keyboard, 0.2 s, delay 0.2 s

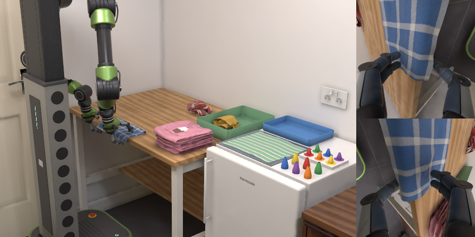R -276 957 2466, 56 70 44, 55 -72 43, 61, tips 0 -40 145, 12 38 147, -12 38 146. L -415 957 2637, 57 70 44, -55 72 -43, 61, tips 0 40 145, 12 -38 147, -12 -39 146. Base. Camera 956, 0 33 94, 100 0 0

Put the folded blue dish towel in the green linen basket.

R> a1 r2 s2 x11 thumb 0 2 0 index 0 -2 0 middle 0 -2 0 L> a2 r2 s1 x11 thumb 0 -2 0 index 0 2 0 middle 0 2 0
